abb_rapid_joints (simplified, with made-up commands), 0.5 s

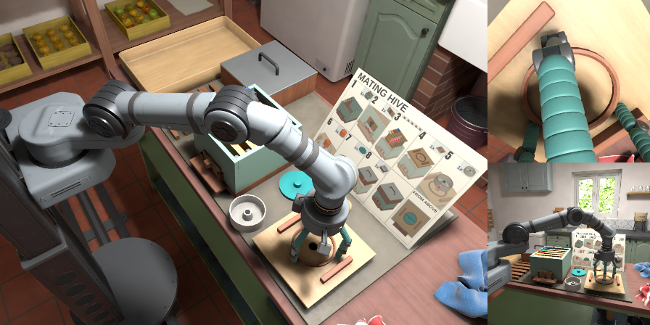R joints 33 21 67 56 -18 67 -164, 483 -482 48, 0 0 -100, 100 3 0, 116. Torso joints 808. Camera 85 -747 942, 35 52 -78, 83 -56 0
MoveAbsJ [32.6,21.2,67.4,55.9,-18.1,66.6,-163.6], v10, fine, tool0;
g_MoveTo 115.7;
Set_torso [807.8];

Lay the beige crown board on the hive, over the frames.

MoveAbsJ [28.6,23.9,49.6,69.4,-19.8,71.9,-164.0], v300, fine, tool0;
g_MoveTo 106.7;
